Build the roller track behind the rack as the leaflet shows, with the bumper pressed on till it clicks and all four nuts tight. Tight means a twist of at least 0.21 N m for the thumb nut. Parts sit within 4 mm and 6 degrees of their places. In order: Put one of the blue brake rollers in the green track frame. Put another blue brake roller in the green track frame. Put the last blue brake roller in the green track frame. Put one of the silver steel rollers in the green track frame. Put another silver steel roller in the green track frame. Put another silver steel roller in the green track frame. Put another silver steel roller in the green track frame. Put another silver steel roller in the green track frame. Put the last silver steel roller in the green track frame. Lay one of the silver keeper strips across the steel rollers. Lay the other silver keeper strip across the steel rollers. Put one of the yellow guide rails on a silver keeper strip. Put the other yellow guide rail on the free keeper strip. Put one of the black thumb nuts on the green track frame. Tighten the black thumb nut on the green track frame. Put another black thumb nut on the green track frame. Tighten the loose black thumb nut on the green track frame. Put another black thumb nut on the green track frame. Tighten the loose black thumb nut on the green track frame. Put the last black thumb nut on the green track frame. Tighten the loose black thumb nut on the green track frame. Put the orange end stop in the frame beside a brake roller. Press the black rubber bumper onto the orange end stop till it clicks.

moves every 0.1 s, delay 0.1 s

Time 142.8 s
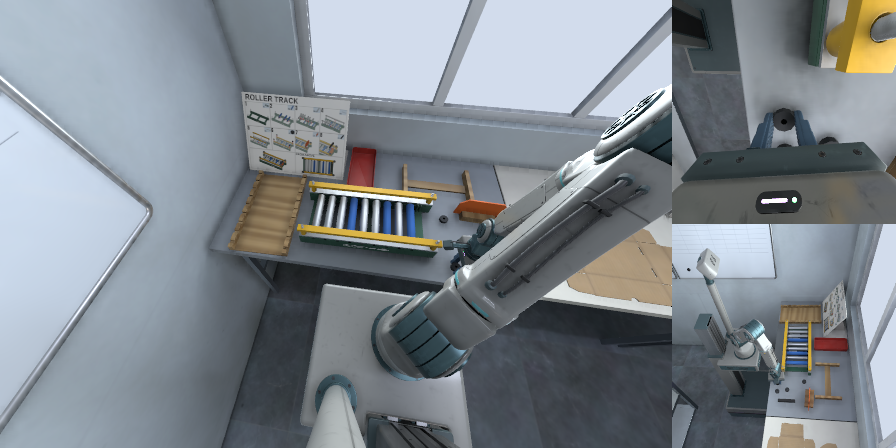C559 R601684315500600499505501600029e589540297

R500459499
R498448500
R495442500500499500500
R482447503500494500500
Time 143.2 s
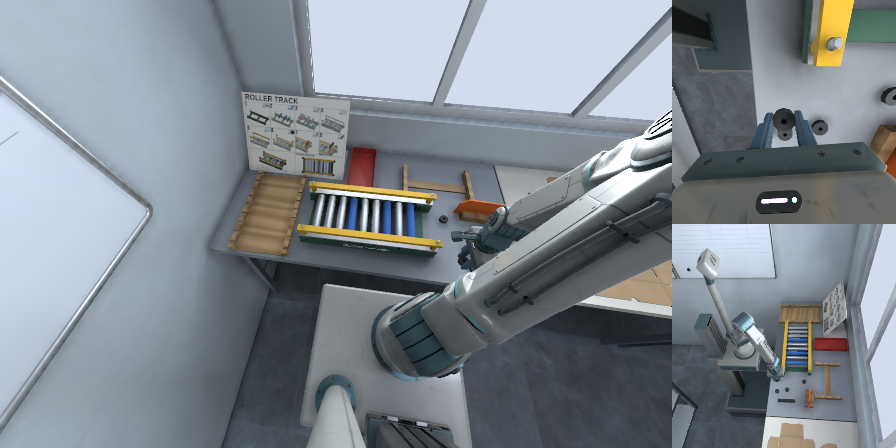C559 R600669316500600499505501600029e581530283

R464459507500487500500
R449476510500482501500
R441490511500480501500
R438497513500479501500
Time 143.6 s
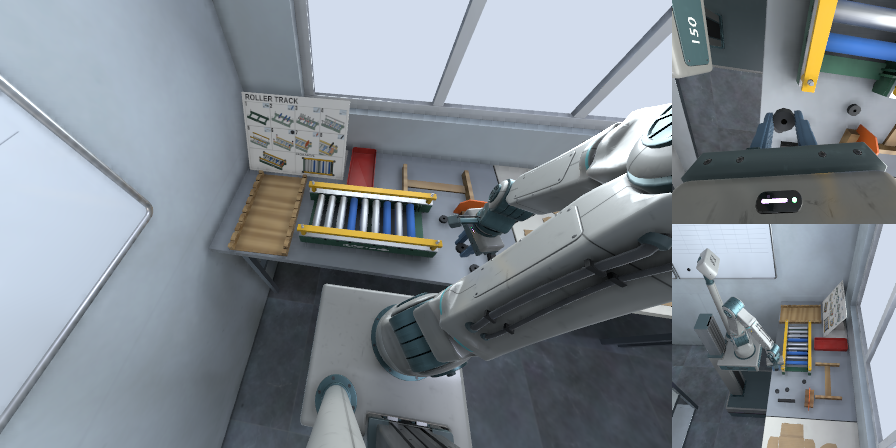C559 R588651318501600500489500599029e561522273

R438499516500479501500
R437499517500478501500
R436500516500478501500
R435501512500478501500
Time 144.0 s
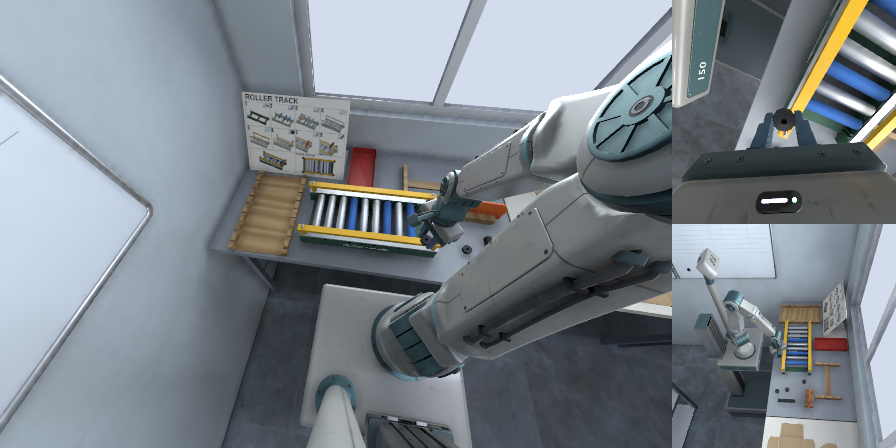C559 R563650324501600499460501592029e551520273

R435503507500479501500
R435503506500479501500
R436502509500479501500
R436501511500478501500
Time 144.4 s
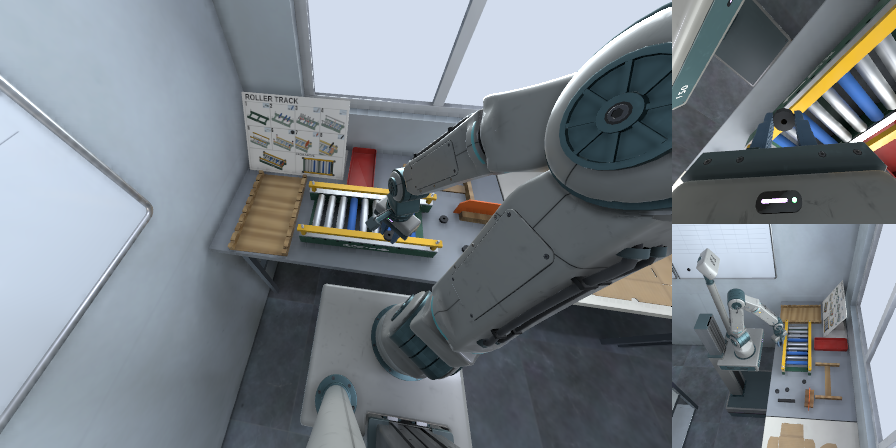C559 R540650328501600499437501578029e548521278

R436500512500478501500
R435500512500478501500
R436500512500479501500
R438501511500479501500
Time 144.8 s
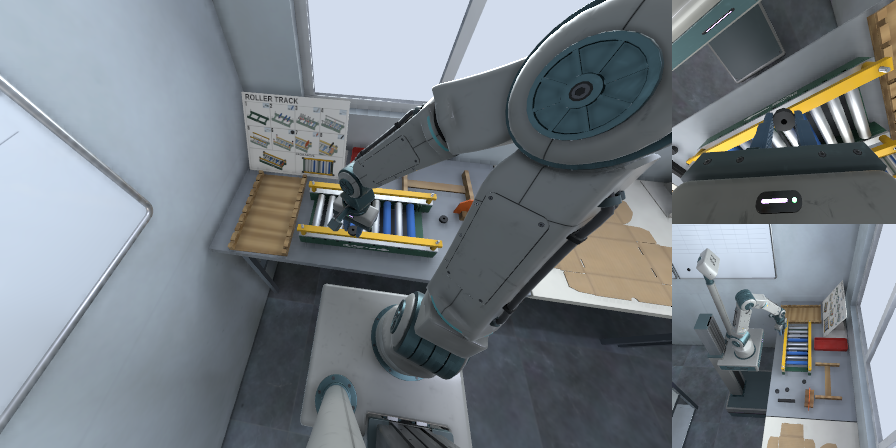C559 R514650332501600500416501554029e548524291

R439500510500480501500
R444500510500481501500
R452500509500484501500
R464502507500488501500
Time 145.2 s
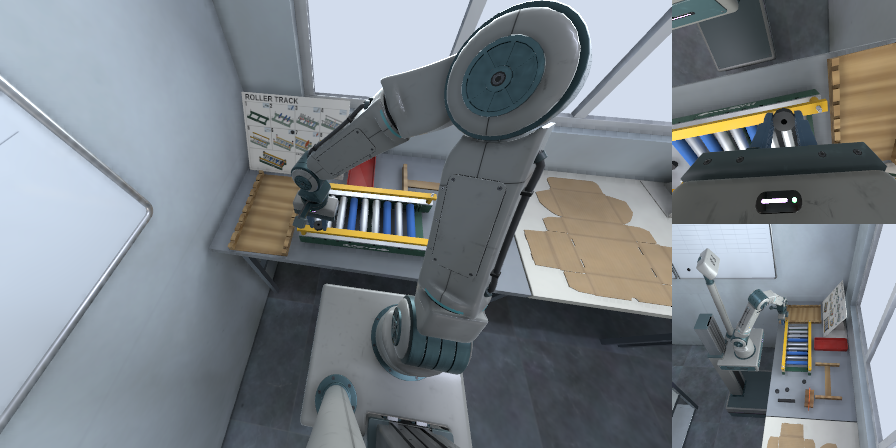C559 R485650338501600499403501524029e541531308

R475505504500491500500
R485508502500495500500
R494509501
R499509500
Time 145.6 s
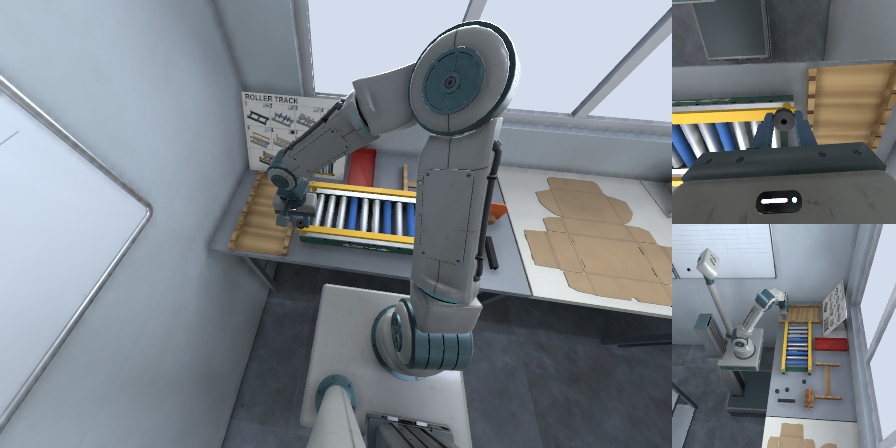C559 R474653340501600499400501510029e536537316

R501507500
hold
R500501500
hold
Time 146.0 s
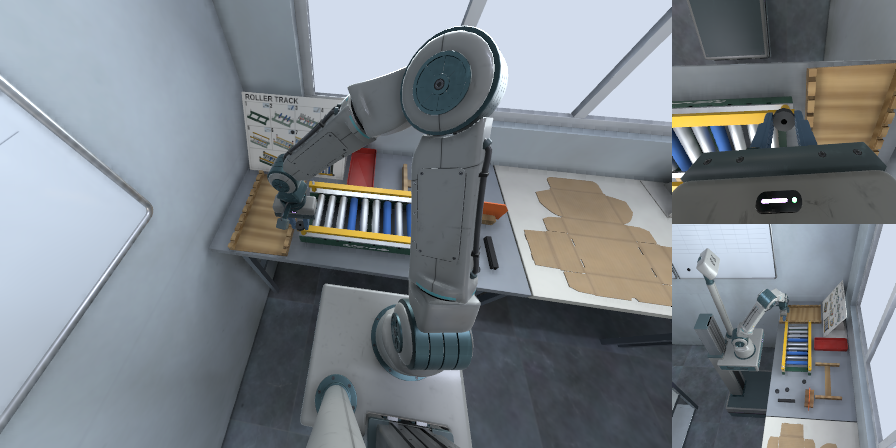C559 R473655340501600499400501510029e535538317

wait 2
R500501502
R501501505
R501502506
R501501506
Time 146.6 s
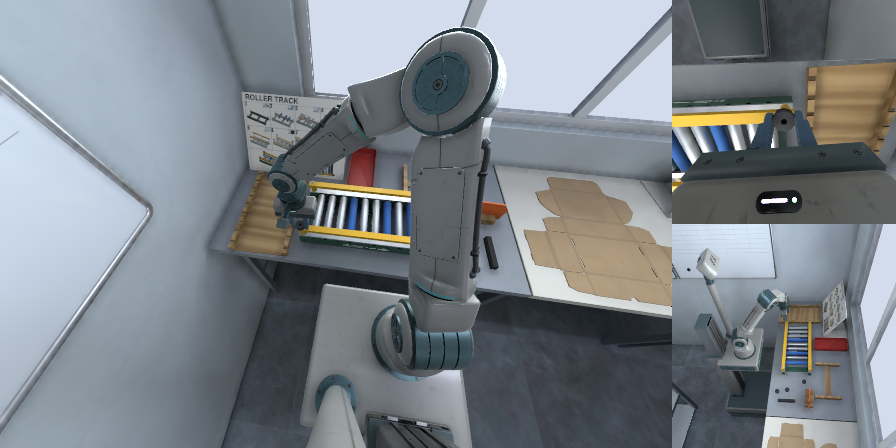C559 R473656341501600499400501510029e535538318

R500502506
R500503505
R500504504
R500504503
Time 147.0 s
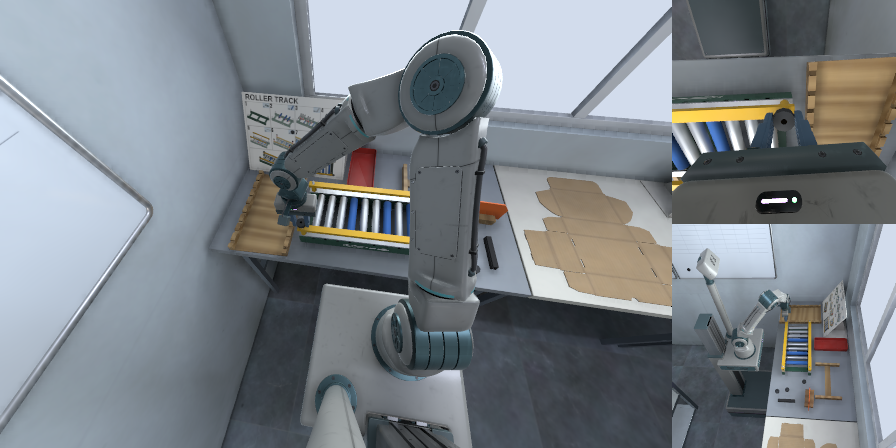C559 R474657344501600499401501510029e535540320

R500504502
R500505501
R500506500
R501506500
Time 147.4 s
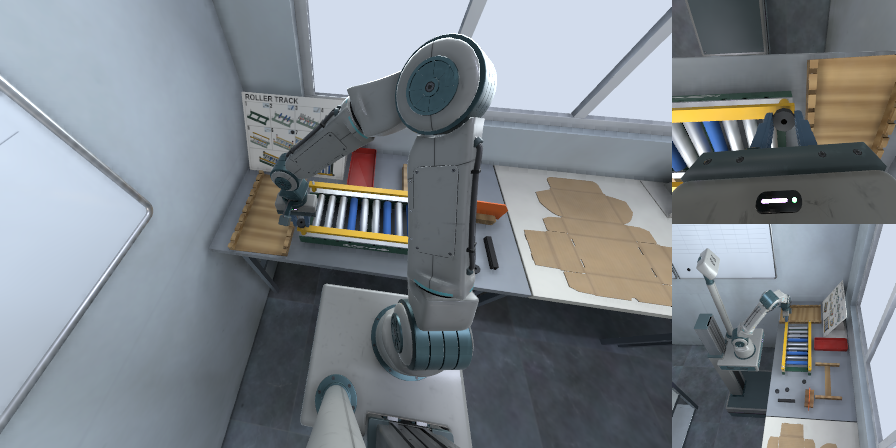C559 R474659345501600499400501510029e534541321

R501506500
R501505500
R500503500
R500500500
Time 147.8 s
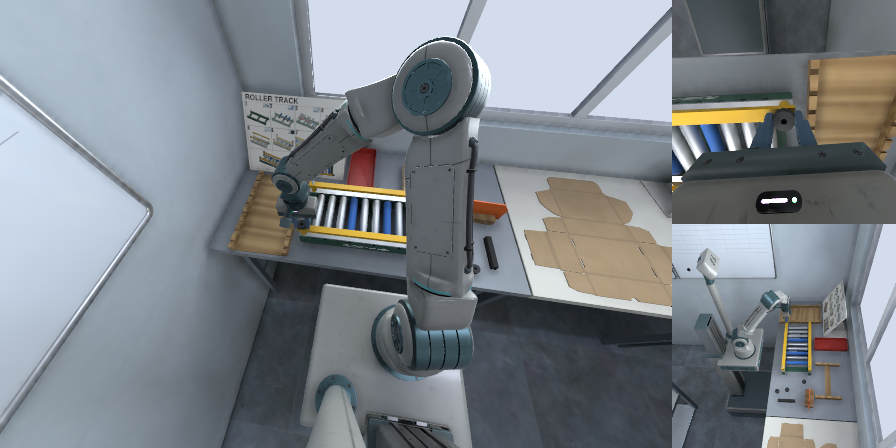C559 R474661345500600499400501510029e533542322

hold
hold
hold
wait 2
R500500500500521500500
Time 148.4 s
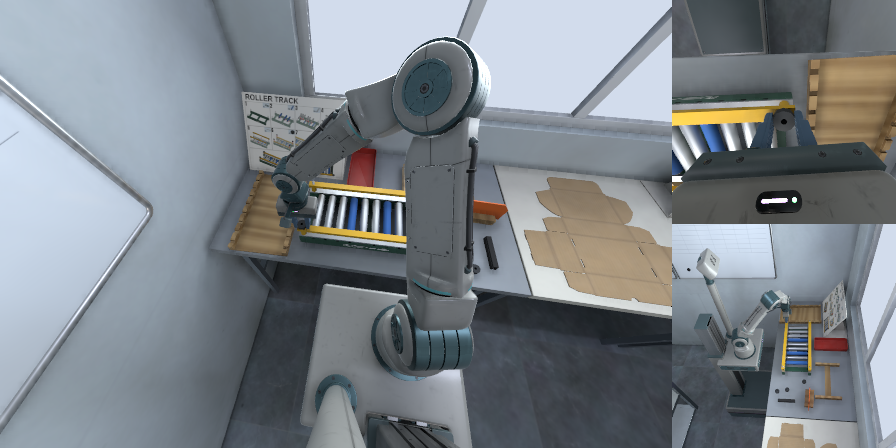C559 R474661344501600499400501510029e533542322

R500500500500543500500
R500500500500553500500
R500500500500554500500
R500500500500554500500
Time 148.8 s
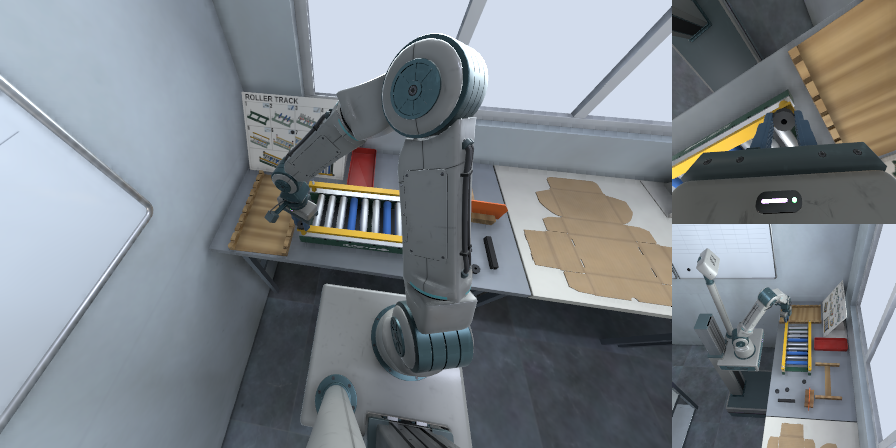C559 R474661344500600499423501563029e529539319

R500500500500554500500
R500500500500553500500
R500500500500553500500
R500500500500554500500
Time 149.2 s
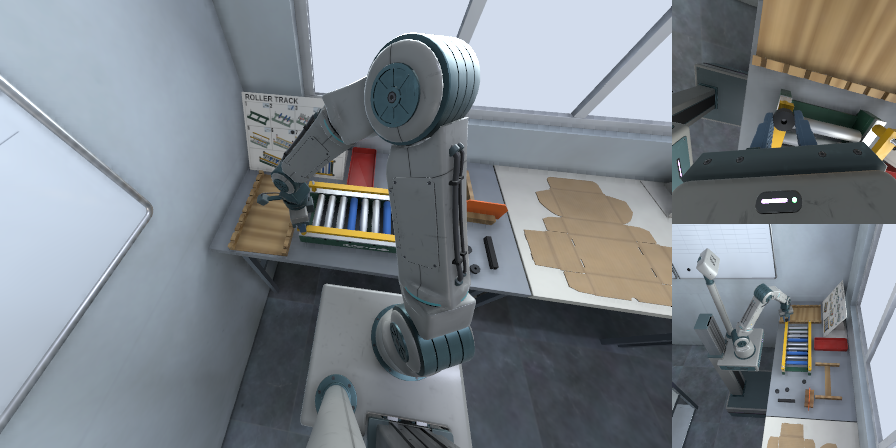C559 R474661344500600499489501599029e523537313

R500500500500554500500
R500500500500554500500
R500500501500554500500
R500500501500554500500
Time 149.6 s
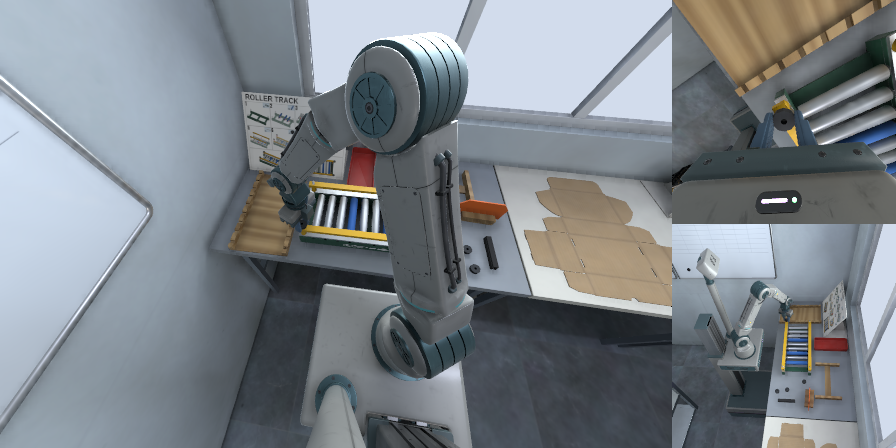C559 R474661344501600499563500578029e518535308

R500500501500553500500
R500500501500553500500
R500500501500554500500
R500500501500554500500
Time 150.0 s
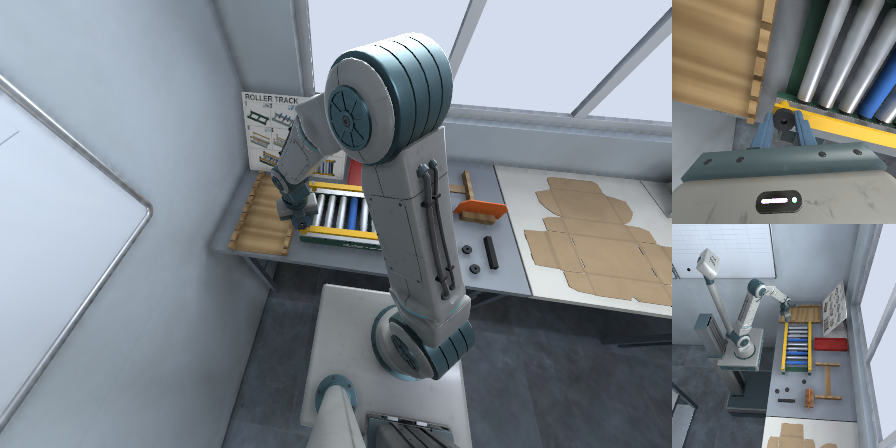C559 R474661344501600499598500522029e512534304

R500500501500554500500
R500500501500554500500
R500500501500554500500
R500500501500554500500
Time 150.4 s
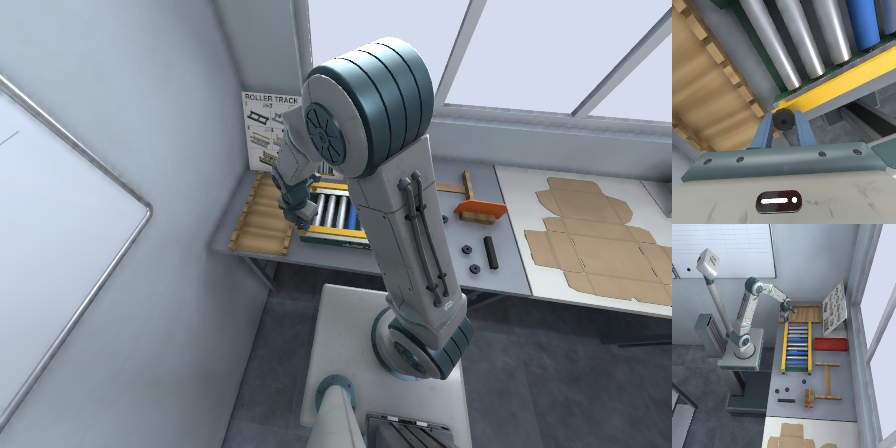C559 R474661344501600499579499438029e507534300

R500500500500554500500
R500500500500554500500
R500500500500553500500
R500500500500553500500
